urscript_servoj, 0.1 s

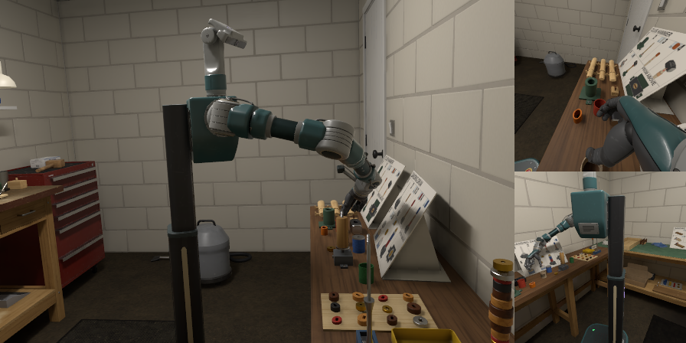R joints 76 33 -109 77 137 -38 -37, 517 6 106, -42 26 -87, 53 85 0, 59, tips 15 10 125, 23 84 125, 7 84 125, -10 40 66, -21 39 59. Torso joints 799. Base. Camera -111 -1448 515, 20 97 -14, 98 -21 -5
servoj([1.3340, 0.5674, -1.9084, 1.3410, 2.3947, -0.6552, -0.6386])
rq_move(99)
set_thumb([0.015, 0.010, 0.125])
set_index([0.023, 0.084, 0.125])
set_middle([0.007, 0.084, 0.125])
set_ring([-0.010, 0.040, 0.066])
set_little([-0.021, 0.039, 0.059])
set_torso([0.799])
set_base([0.000, 0.000, 0.0000])

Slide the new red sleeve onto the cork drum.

servoj([1.3403, 0.4329, -1.9044, 1.2332, 2.4076, -0.6561, -0.5957])
rq_move(95)
set_thumb([0.015, 0.009, 0.125])
set_ring([-0.010, 0.040, 0.065])
set_little([-0.021, 0.040, 0.060])
set_base([0.000, 0.000, -0.0003])
